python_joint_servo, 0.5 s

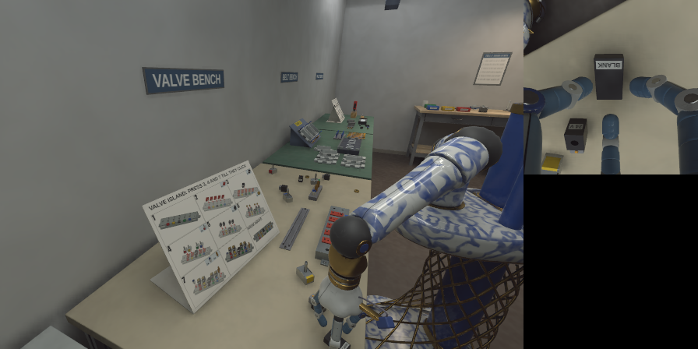R joints -64 70 -41 62 44 62 8, 488 421 42, -1 0 -100, 97 25 -1, 41, tips 0 -28 147, 25 15 146, -24 14 146. Torso joints 593. Base. Camera 632 798 565, 5 -92 -38, -100 -6 1
arm.servo_j([-1.113, 1.221, -0.712, 1.089, 0.772, 1.085, 0.139])
arm.gripper.move(0.041)
arm.move_thumb(0.000, -0.028, 0.147)
arm.move_index(0.025, 0.015, 0.146)
arm.move_middle(-0.024, 0.014, 0.146)
torso.move(0.593)
base.move(0.000, 0.000, 0.000)

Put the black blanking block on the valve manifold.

arm.servo_j([-1.119, 1.242, -0.697, 1.100, 0.776, 1.045, 0.132])
arm.gripper.move(0.048)
arm.move_thumb(0.000, -0.032, 0.147)
arm.move_index(0.028, 0.016, 0.146)
arm.move_middle(-0.027, 0.016, 0.146)
